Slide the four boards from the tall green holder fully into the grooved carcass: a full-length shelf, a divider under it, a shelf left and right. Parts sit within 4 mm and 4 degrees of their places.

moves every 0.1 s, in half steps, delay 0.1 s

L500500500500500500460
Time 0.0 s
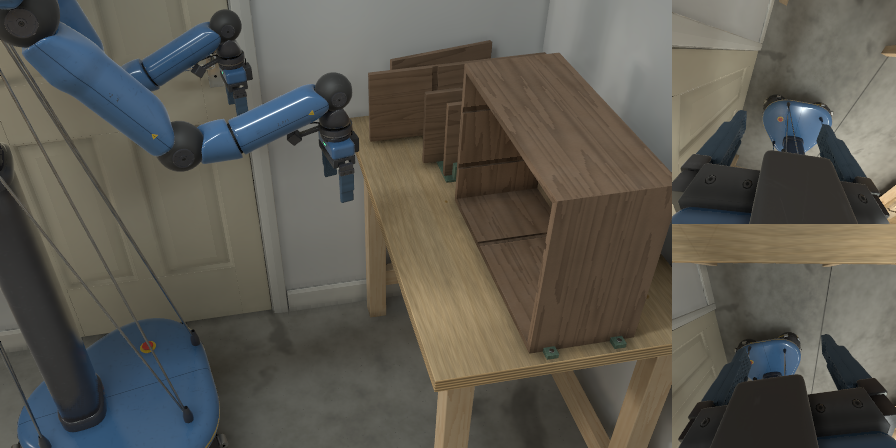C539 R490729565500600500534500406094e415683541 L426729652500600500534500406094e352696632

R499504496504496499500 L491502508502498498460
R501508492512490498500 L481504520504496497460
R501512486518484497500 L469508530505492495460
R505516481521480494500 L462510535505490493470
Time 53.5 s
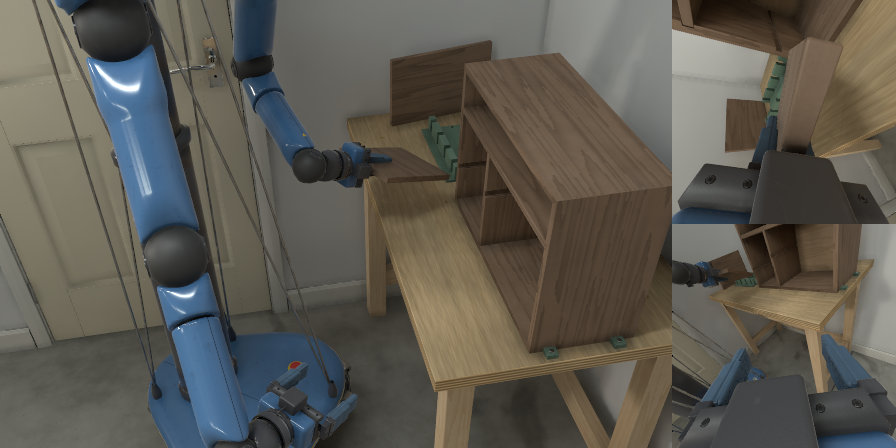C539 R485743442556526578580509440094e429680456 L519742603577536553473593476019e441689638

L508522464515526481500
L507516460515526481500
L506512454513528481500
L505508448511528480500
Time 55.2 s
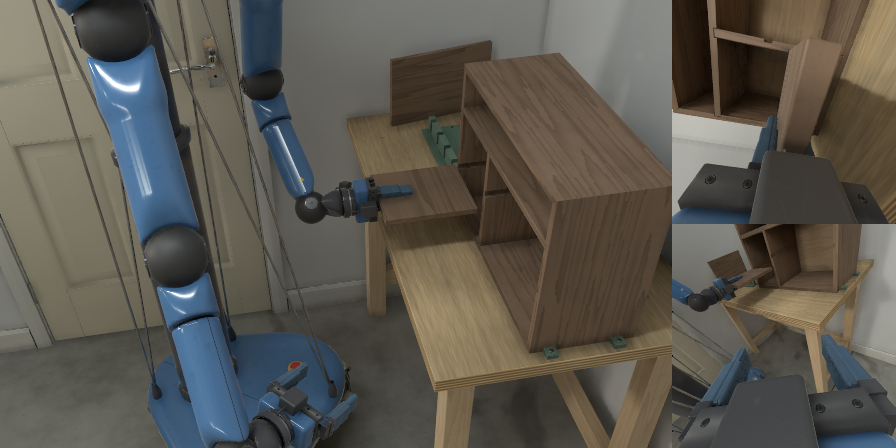C539 R485743442556526578580509440094e429680456 L532748582599500515500600500019e447694626

L502498502
L504498501
L507498503
L507496503
L507498503
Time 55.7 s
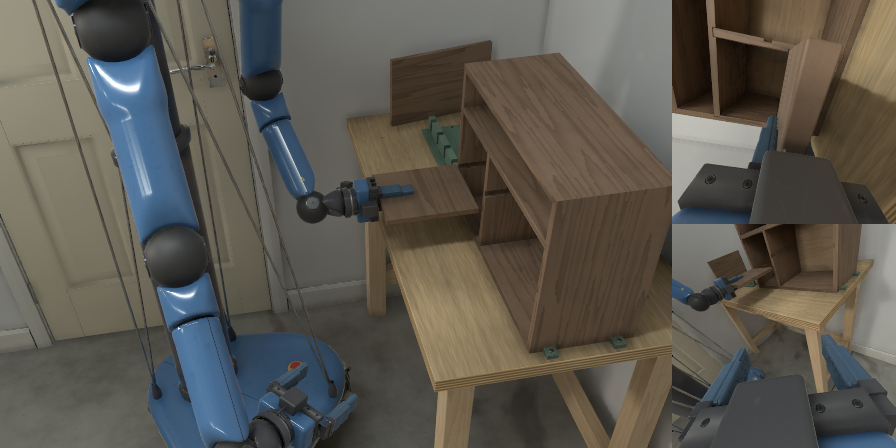C539 R485743442556526578580509440094e429680456 L533748582599500515500600500019e446694625

L509498502
L511498502
L510496500
L511496502
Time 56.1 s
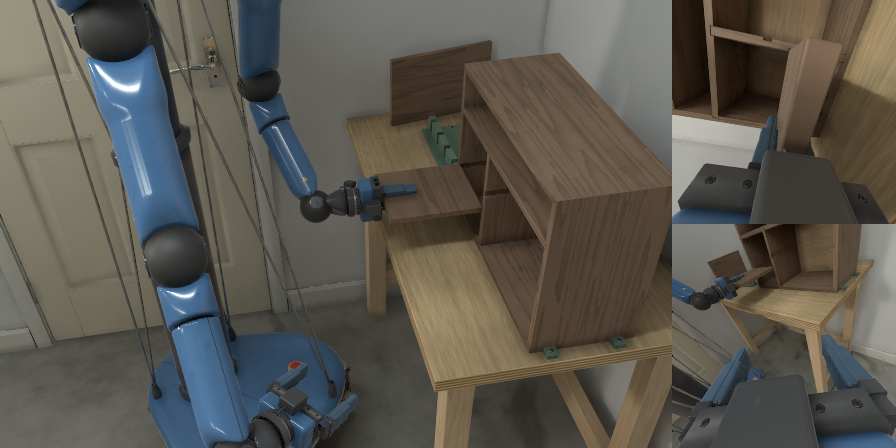C539 R485743442556526578580509440094e429680456 L535748583599500515500600500019e445694624

L511498502
hold
hold
hold
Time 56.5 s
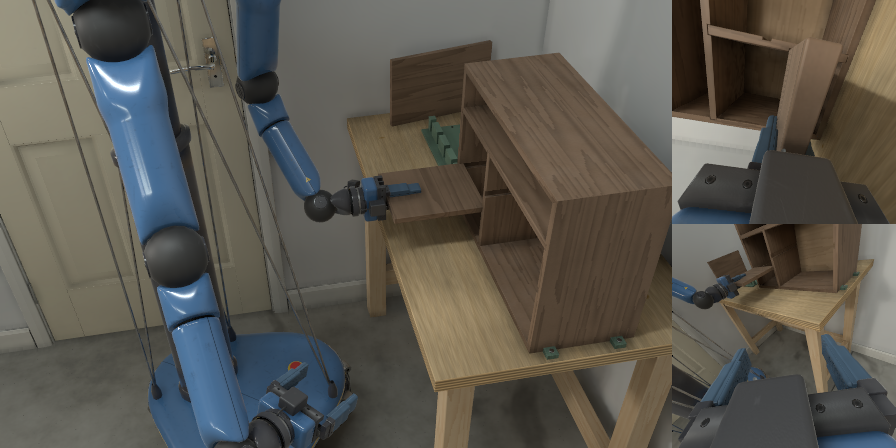C539 R485743442556526578580509440094e429680456 L537748583599500515500600500019e444695623

L514496501
L531496504
L544498508
L552498509
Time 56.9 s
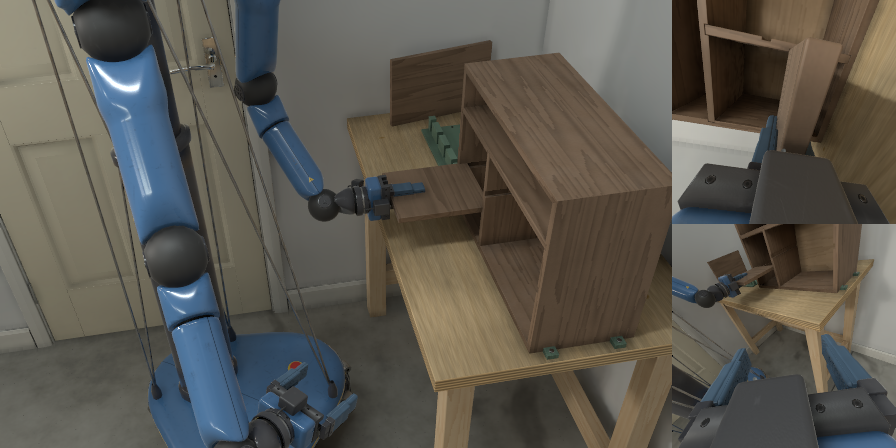C539 R485743442556526578580509440094e429680456 L540748584599500515500600500019e443695620

L565496510
L576498513
L584498513
L588498514
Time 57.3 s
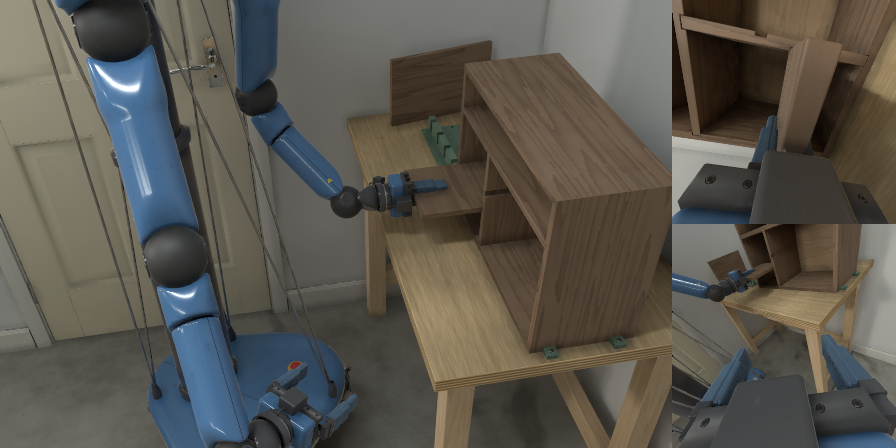C539 R485743442556526578580509440094e429680456 L554748586599500515500600500019e445697611

L586496515
L580498514500500500529
L569498512
L559496510
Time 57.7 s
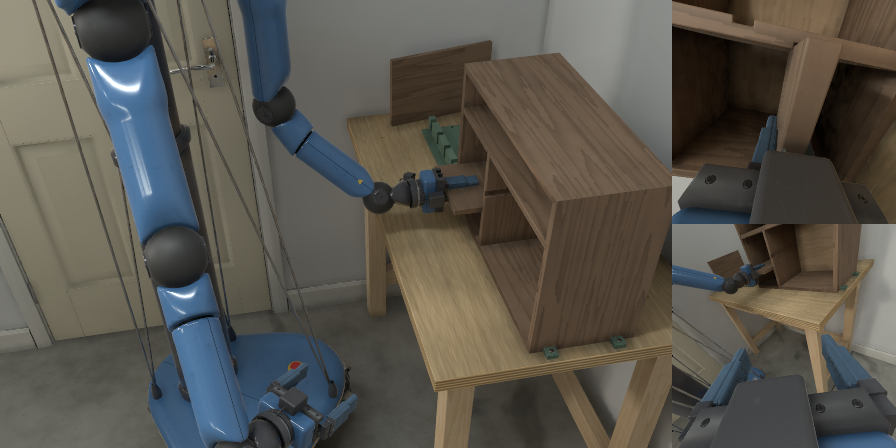C539 R485743442556526578580509440094e429680456 L573748589599500515500600500020e457698603

L548496507
L538498505
L527502503
L521502504
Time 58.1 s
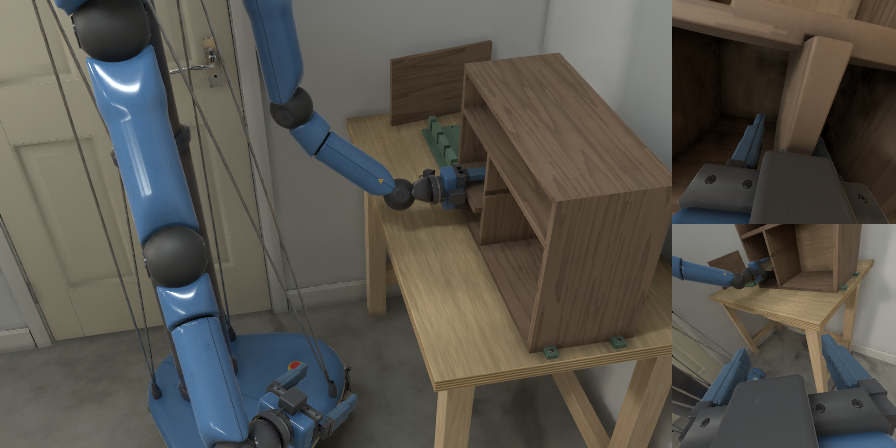C539 R485743442556526578580509440094e429680456 L584748591599500515500600500048e466698600

L517500503
L514500501
L511500502
hold
